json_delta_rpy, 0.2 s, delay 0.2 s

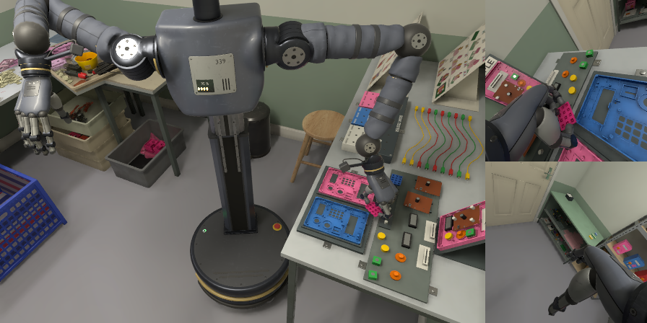R 330 -370 1266, 0 0 -100, 100 0 0, 96, tips 15 -12 123, 21 106 124, 4 106 125, -13 107 122, -28 104 102. L 297 475 853, -4 -4 -100, -89 -45 5, 27, tips 16 -18 107, 16 -76 108, 6 -44 71, -10 -40 63, -21 -39 57. Base. Camera 978 108 1740, -73 -4 -68, 1 100 -7

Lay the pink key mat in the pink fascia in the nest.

{"left": {"position": {"x": -33.6, "y": -8.1, "z": 0.2}, "rotation": {"roll": -0.2, "pitch": 0.3, "yaw": 8.3}, "grip": 0.25}}
